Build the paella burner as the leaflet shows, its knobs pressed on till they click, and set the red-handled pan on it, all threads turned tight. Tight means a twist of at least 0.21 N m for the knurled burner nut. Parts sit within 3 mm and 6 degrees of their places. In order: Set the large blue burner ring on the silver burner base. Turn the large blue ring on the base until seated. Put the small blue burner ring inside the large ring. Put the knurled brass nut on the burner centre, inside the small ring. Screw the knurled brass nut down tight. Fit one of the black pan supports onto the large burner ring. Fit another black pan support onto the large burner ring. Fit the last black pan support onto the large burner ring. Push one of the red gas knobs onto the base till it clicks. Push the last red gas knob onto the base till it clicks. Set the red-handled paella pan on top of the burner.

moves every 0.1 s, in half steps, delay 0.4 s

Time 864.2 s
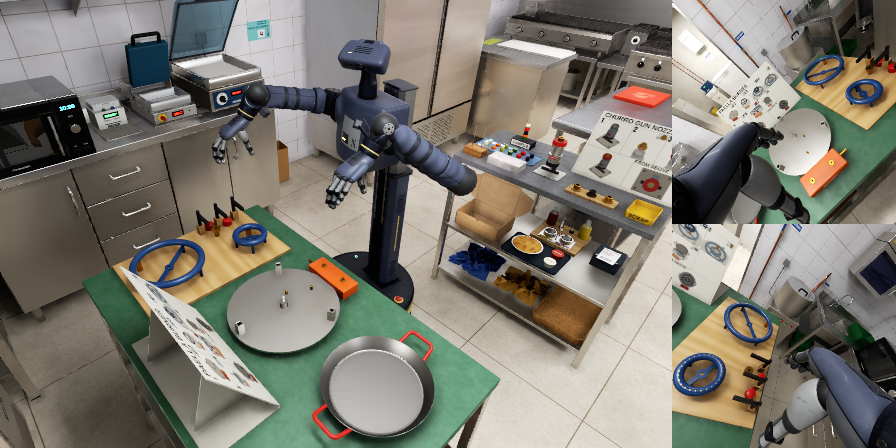C535 R416664580500600500415500447096t515488623i521606624m504606625r487607622l472604602e422641669 L511659512500600500585500553096t515512623i521394624m504394625r487393622l472396602e597656533

hold
B500500502
B500500509
B500500519
B500500529
L504500498 B500500537
R504500498 B500500545
L503500501 B500500552
R502500499 L503500501 B500500559
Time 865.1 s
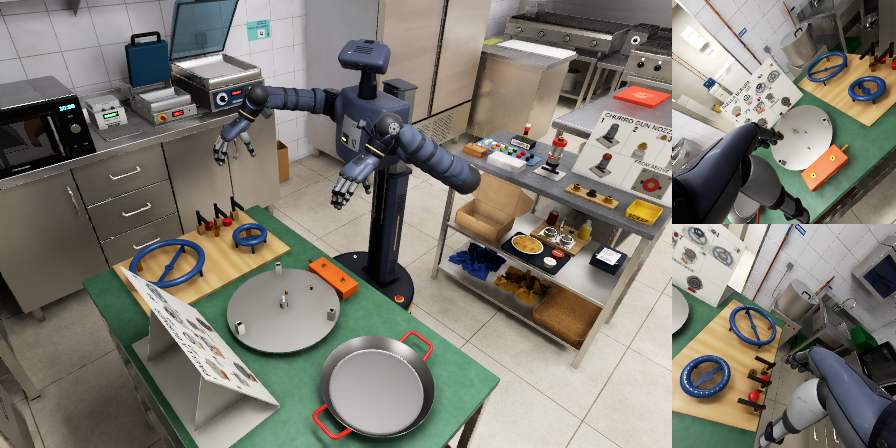C535 R420664574500600500418500443096t515488623i521606624m504606625r487607622l472604602e422641663 L518659511500600500582500557096t515512623i521394624m504394625r487393622l472396602e603656536

B500500565
R502498499 B500500570
R502498500 B500500574
L502498502 B500500578
B500500581
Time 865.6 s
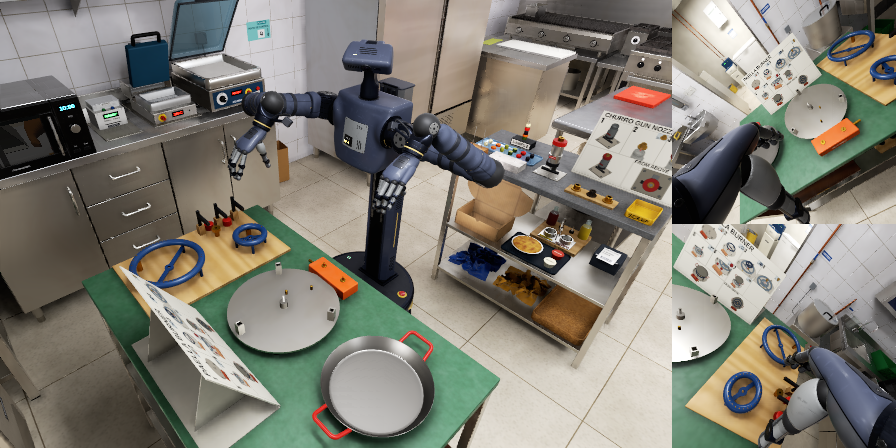C535 R438664553500600500430500429096t515488623i521606624m504606625r487607622l472604602e423641644 L546659509500600500570500571096t515512623i521394624m504394625r487393622l472396602e622657546

B500500582
B500500581
B500500580
B500500579
B500500576
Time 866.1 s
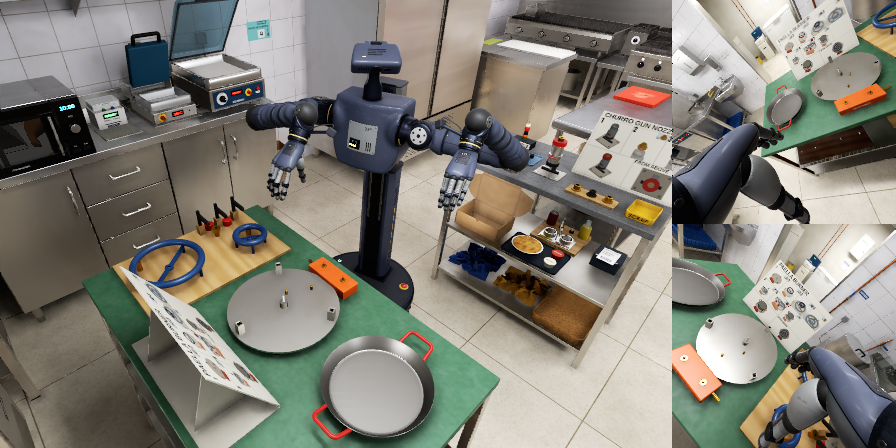C535 R478664526500600500456500410096t515488623i521606624m504606625r487607622l472604602e437641605 L594659518500600500544500590096t515512623i521394624m504394625r487393622l472396602e656657581

B500500572
B500500567
L498500499 B500500561
B500500554
B500500547
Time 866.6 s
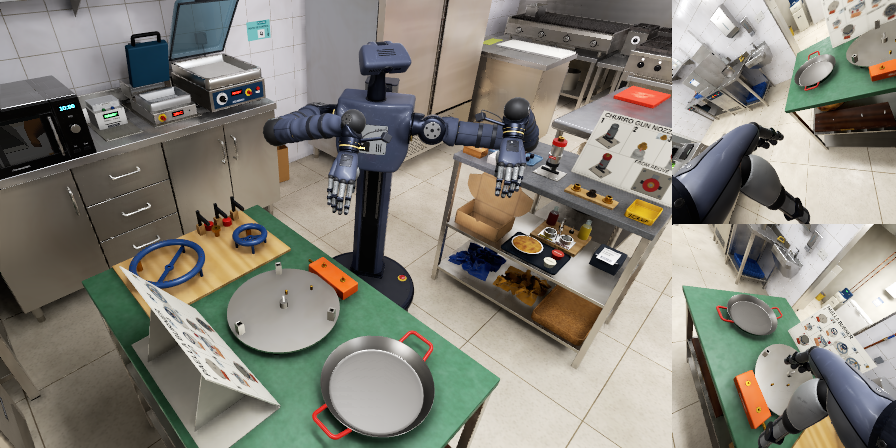C535 R520664513500600500484500401096t515488623i521606624m504606625r487607622l472604602e458641577 L634659540500600500516500599096t515512623i521394624m504394625r487393622l472396602e675657617

R497500501 B500500539
B500500530
R496500500 L497498498 B500500521
B500500512
R496500499 L497500498 B502500504
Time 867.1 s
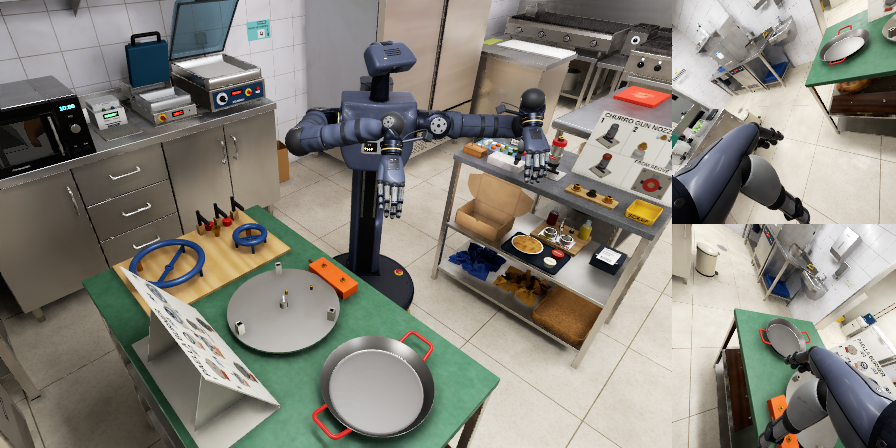C535 R548664512500600500502500400096t515488623i521606624m504606625r487607622l472604602e473641564 L654659559500600500498500600096t515512623i521394624m504394625r487393622l472396602e680657640

B509500500
L498500499 B521500499
B534500499
B545500499
B553500499
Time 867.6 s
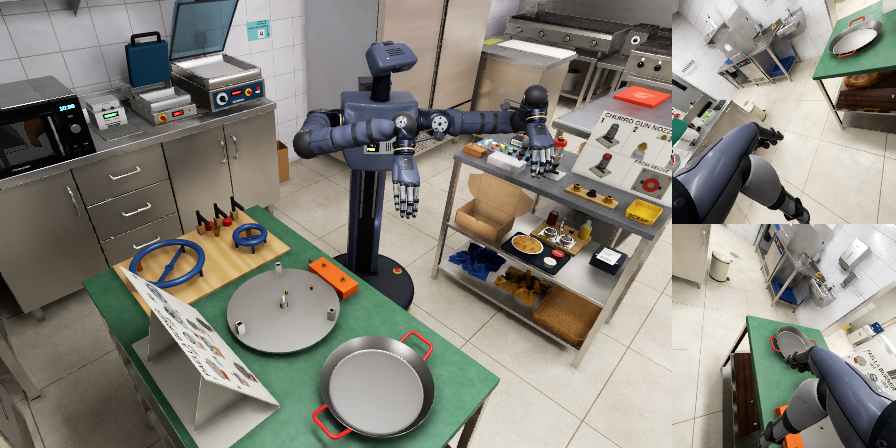C535 R555663512500600500507500400096t515488623i521606624m504606625r487607622l472604602e480641558 L660659564500600500493500600096t515512623i521394624m504394625r487393622l472396602e682656649

B559500500
B562500500
B563500500
B562500499
B557500499
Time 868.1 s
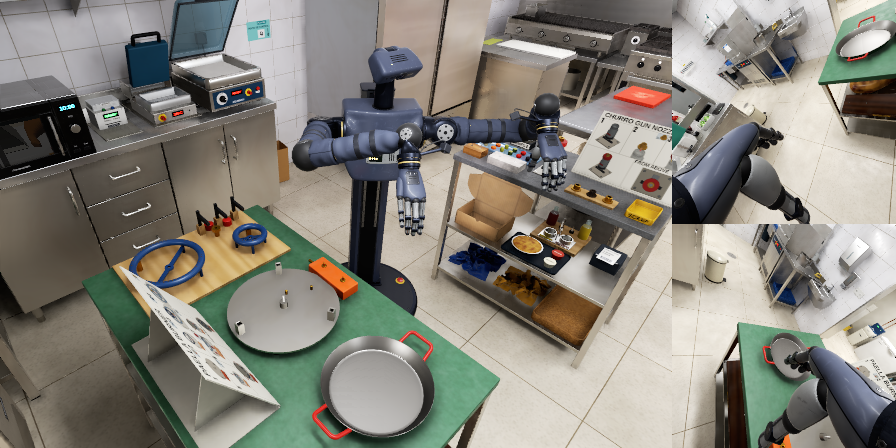C535 R557664486500600500507500400096t515488623i521606624m504606625r487607622l472604602e481641533 L661659538500600500493500600096t515512623i521394624m504394625r487393622l472396602e684656624

B550500500
B541500500
B530500500
B517500500
B506500498
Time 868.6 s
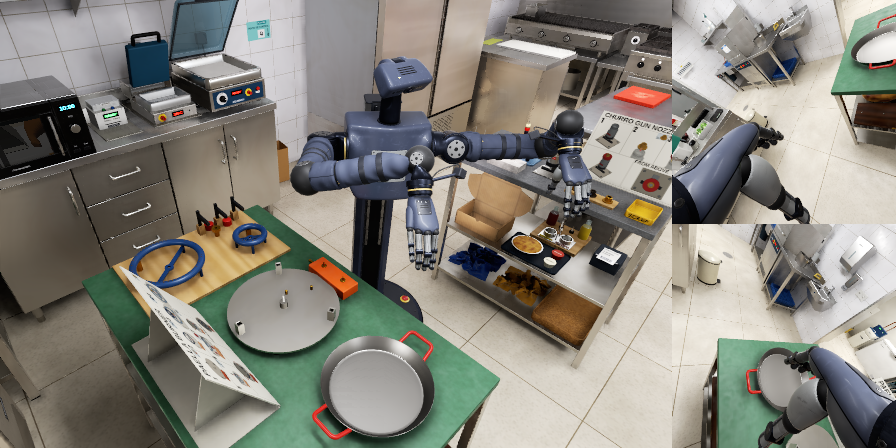C535 R559664456500600500507500400096t515488623i521606624m504606625r487607622l472604602e483641507 L663659508500600501493499600096t515512623i521394624m504394625r487393622l472396602e685656597

B500500491
B499500479
R496500499 L497498498 B499500465
B500500454
B500500444
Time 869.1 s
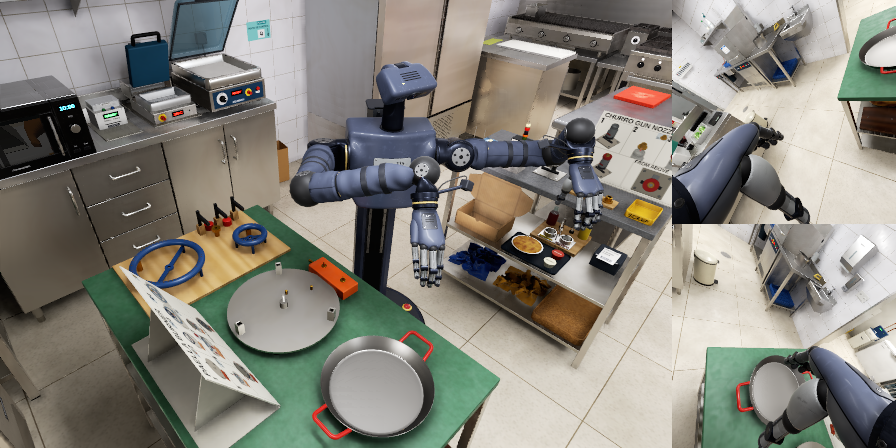C535 R559664445500600500507500400096t515488623i521606624m504606625r487607622l472604602e484641493 L664659497500600501493499600096t515512623i521394624m504394625r487393622l472396602e686656583

R496500500 L496500500 B500500437
B500500430
R498498504 B500500426
B500500424
B500500424
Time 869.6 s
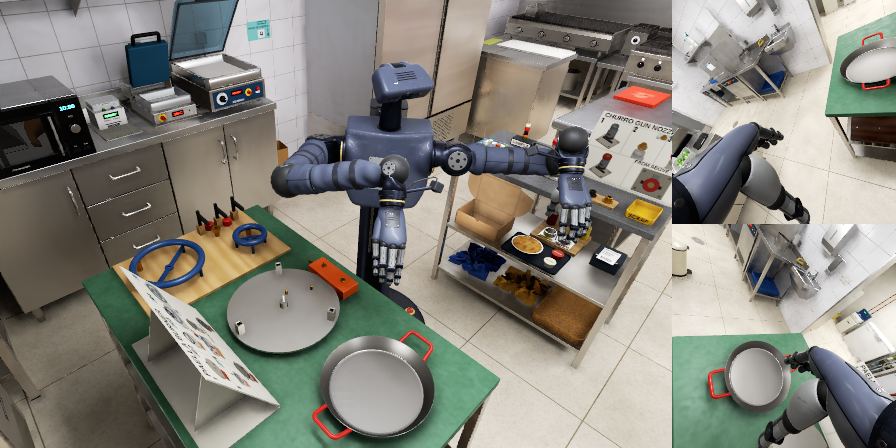C535 R531664446500600500488500401096t515488623i521606624m504606625r487607622l472604602e466641507 L643659477500600500512500599096t515512623i521394624m504394625r487393622l472396602e682655557

L498500500 B500500426
B500500431
B500500438
L502498502 B500500446
B500500456
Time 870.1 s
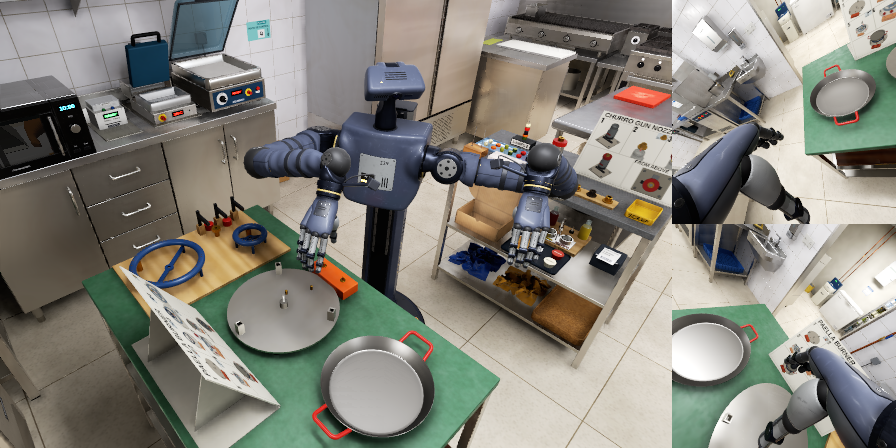C535 R493664455500600500463500407096t515488623i521606624m504606625r487607622l472604602e448642527 L610659456500600500537500593096t515512623i521394624m504394625r487393622l472396602e670655528

L502500500 B500500467
R504500500 L504500500 B500500479
hold
R504498498 L504500502
R504498498
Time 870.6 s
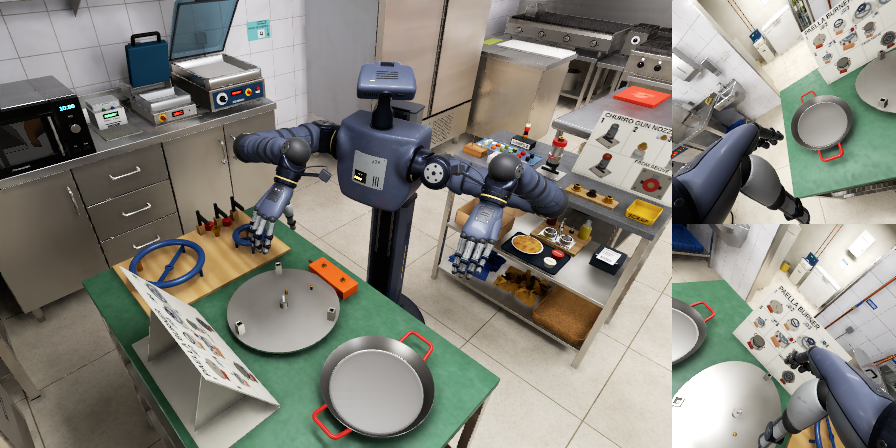C535 R465664469500600500445500417096t515488623i521606624m504606625r487607622l472604602e435642551 L580659446500600500555500583096t515512623i521394624m504394625r487393622l472396602e652654502

hold
hold
hold
E491500
E468500
